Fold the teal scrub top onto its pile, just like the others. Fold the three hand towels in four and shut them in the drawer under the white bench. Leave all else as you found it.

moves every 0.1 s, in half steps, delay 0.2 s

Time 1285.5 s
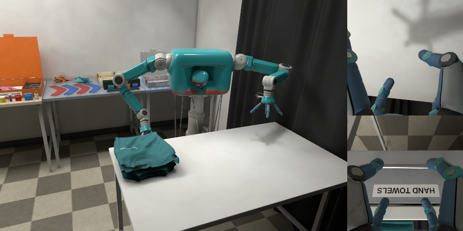C523 R462715643523577440586455475089t500449623i551500623m500551623r449500623e410616692 L657652630505599488524511596060t500537623i596500609m500463623r410500614e698595695

R485472515
R483472516500502500500
R483470516
R483470516
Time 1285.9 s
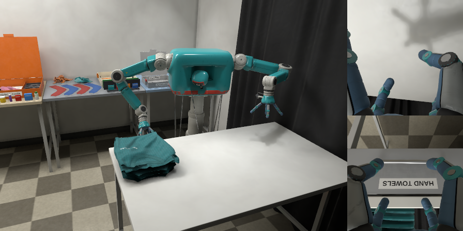C523 R459710646523577440586455475089t500449623i551500623m500551623r449500623e408610693 L657652630505599488524511596060t500537623i596500609m500463623r410500614e698595695

R484474513
R488478512
R491482508
R492486508
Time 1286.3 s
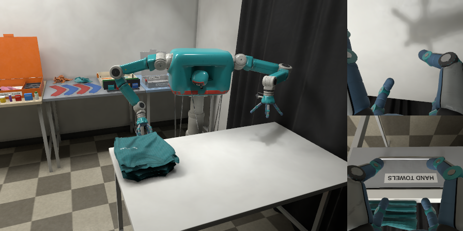C523 R455704650523577440586455475089t500449623i551500623m500551623r449500623e406603694 L657652630505599488524511596060t500537623i596500609m500463623r410500614e698595695

hold
R498496501
hold
hold
